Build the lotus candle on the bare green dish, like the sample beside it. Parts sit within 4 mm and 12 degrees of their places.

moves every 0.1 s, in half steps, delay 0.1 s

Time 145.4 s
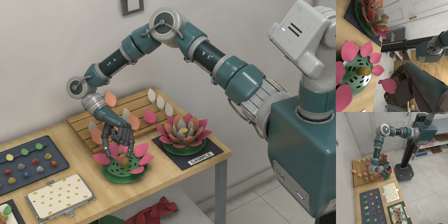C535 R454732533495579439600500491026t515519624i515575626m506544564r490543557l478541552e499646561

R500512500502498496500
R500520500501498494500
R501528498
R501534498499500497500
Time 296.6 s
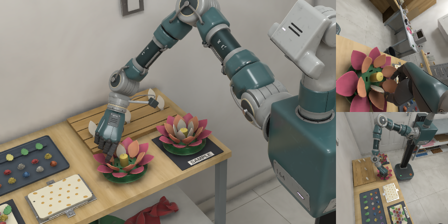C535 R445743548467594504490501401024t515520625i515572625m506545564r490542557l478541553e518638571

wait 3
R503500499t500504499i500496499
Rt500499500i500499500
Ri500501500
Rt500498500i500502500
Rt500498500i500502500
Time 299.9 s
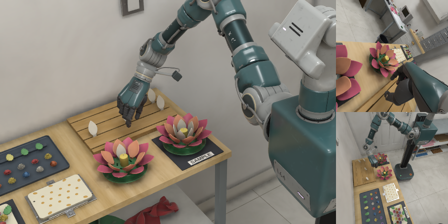C535 R466734584482598510446498416019t515523624i515571625m507543574r491540566l479539559e533628571

R562498608493540490500
R561500605492540492500
R558500602492538492500
R551502588493534495500
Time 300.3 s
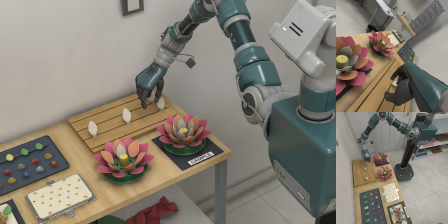C535 R480734608491599507423498436022t515521624i515572625m507543574r490541566l479539559e536631574

R540504568495526496500
R528506545497518497500
R514508524499510497500
R505506509
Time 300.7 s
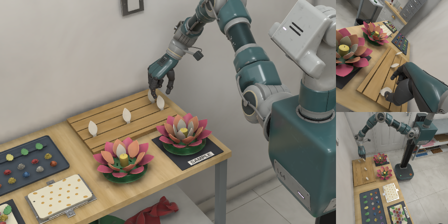C535 R486736619494600505415497448022t515521624i515572625m507543574r490541566l479539559e537635576

hold
R501500498
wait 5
R500500496
hold
hold
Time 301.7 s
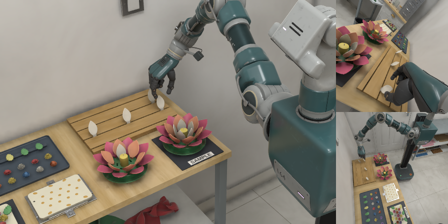C535 R486736619494600506415498448022t515521624i515572625m507543574r490541566l479539559e536636577

hold
R498498499
R497500501
R496504505498498499500
R494512508498496499500
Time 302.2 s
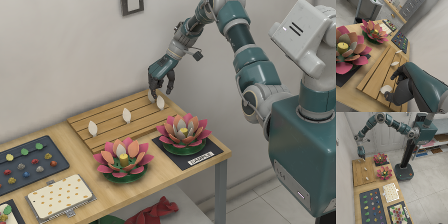C535 R486736620494600505415498448022t515521624i515572625m507543574r490541566l479539559e536636577

R494524508
R495532507501498498500
R497532503
R498530499
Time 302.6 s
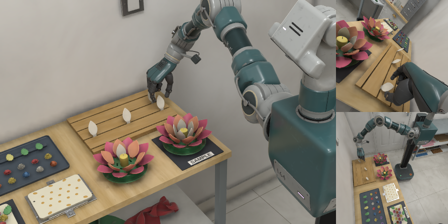C535 R484743622495600505416498446022t515521624i515572625m507543574r490541566l479539559e533643579

R501520498
R501510498
hold
hold
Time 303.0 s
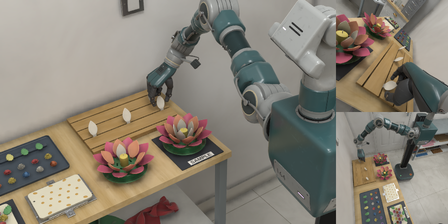C535 R484746622495600505416498446022t515521624i515572625m507543574r490541566l479539559e533645580

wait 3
Rt500504500i500497500r500500499
Rt501508499i501493499m500500497r500500497l500500498
R501498498t500505500i500495500m500500501r500499500l500500501
Rt500504500i500496500m500500501r500500501l500500501
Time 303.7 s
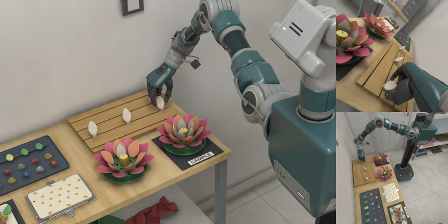C535 R484746622495600505416498446015t515525624i516569625m507543572r490540565l479539558e533645580

Rm500500501r500500501l500500501
Rt500506498i500494498m500500497r500500497l500500498
R502498496501500503500i501494498
R502498495507500505500t500508498i501492498m500500497r500500497l501500497
R505494493510500507500m500500497r500500497
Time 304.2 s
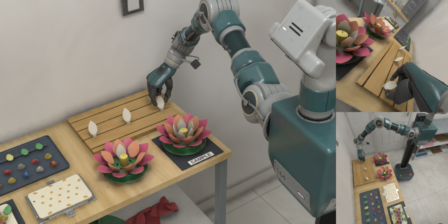C535 R484746622494600505416498446014t515526624i515567625m507543572r490540564l479539558e533645580

R503490493509500504500m500500497r500500497l501501498
R502490496m500500497r500500497l500500498
R502496496502500501500
R501498498m500500497r500501498l500501498
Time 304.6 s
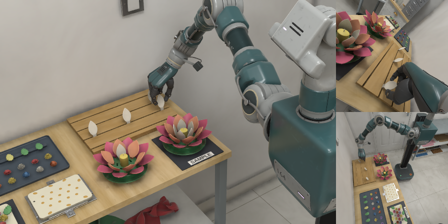C535 R485745622491599511416499446014t515527624i515567625m507543568r490540560l479539555e535642579

hold
hold
Rt501507499m500501499r499501499l500501499
hold
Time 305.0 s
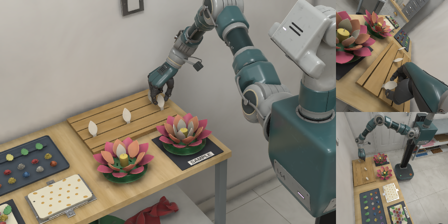C535 R485745622491599511416498446014t515527624i515567625m507543565r490541559l479540553e536641579

hold
R501498498
R501496498
R501492498
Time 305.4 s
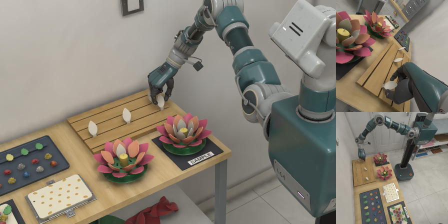C535 R485744622491599511416498446014t515527624i515567625m507544564r490541558l478541553e536641579

R502488496
R502482496
R499478497
R499472497
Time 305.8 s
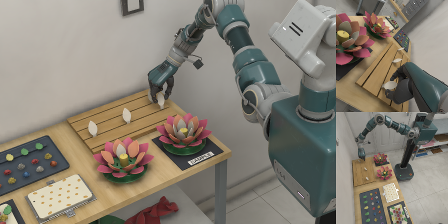C535 R485742622491599511416498446014t515527624i515567625m507544564r490541558l478541553e536639578

R502468496
R502464496
R501460498
R501462498
